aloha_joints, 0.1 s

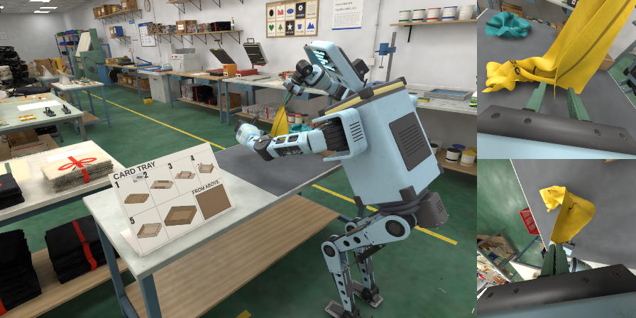R joints 127 14 -60 93 -106 103 160, 555 -13 1114, 44 20 -88, -90 1 -44, 2. L joints 98 16 -52 49 115 -92 -76, 604 48 899, -33 -83 -46, -94 32 10, 40. Torso joints 355. Base. Camera -515 1234 1474, 71 -58 -40, -65 -76 -5
[1.706, 0.275, -0.903, 0.859, 2.011, -1.598, -1.332, 0.36, 2.212, 0.252, -1.050, 1.617, -1.852, 1.798, 2.797, 0.01, 0.355, 0.000, 0.000, 0.000]

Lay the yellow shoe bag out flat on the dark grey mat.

[1.706, 0.275, -0.903, 0.859, 2.011, -1.598, -1.332, 0.27, 2.212, 0.252, -1.050, 1.617, -1.852, 1.798, 2.798, 0.00, 0.355, 0.000, 0.000, 0.000]
